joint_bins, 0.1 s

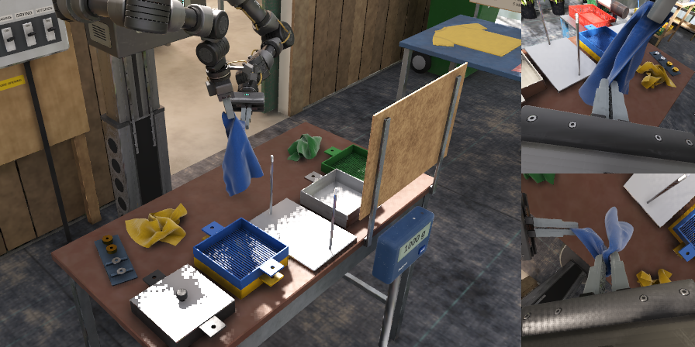R joints 99 6 -111 115 -60 -9 140, 430 -7 298, 10 18 -98, 84 -55 -1, 10. L joints 14 44 -67 124 8 -28 31, 407 79 216, 61 -69 -39, -76 -65 -2, 2. Torso joints 927. Base. Camera 1512 -998 1049, -58 60 -55, 72 70 1

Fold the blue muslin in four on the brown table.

127 130 128 130 131 125 121 13 141 132 126 128 107 129 142 1 128 128 128 128
